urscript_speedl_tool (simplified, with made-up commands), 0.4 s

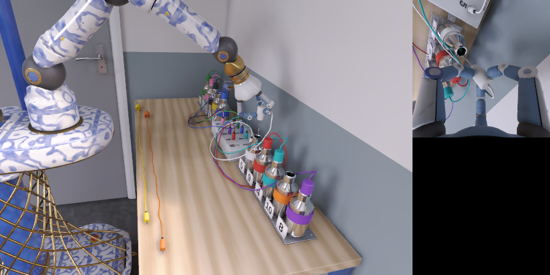R 205 328 815, 58 80 17, 78 -60 16, 26, tips 0 -21 132, 19 9 131, -18 10 132. Base. Camera 559, 3 47 88, 100 -6 0

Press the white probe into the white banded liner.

speedl(in_tool([-0.005, -0.048, 0.061, -0.02, 0.10, 0.08]), a=5)
rq_move(235)
set_thumb([0.000, 0.000, 0.000])
set_index([0.000, 0.000, 0.000])
set_middle([-0.001, -0.004, 0.000])
set_base([0.000, 0.000, 0.000])
